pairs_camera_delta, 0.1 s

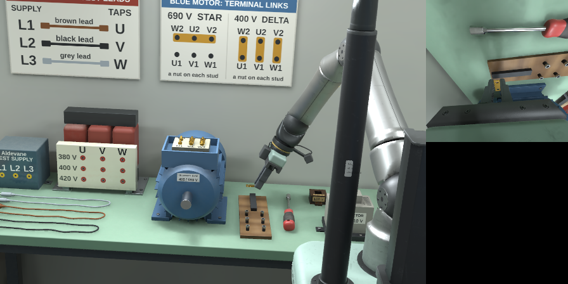R 139 124 1875, -47 82 32, -5 33 -94, 13. Camera 800, 4 -94 -34

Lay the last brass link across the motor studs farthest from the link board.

position x=-3 y=-52 z=-22 rotation rx=-0.3 ry=+8.7 rz=+3.2 grip=-13
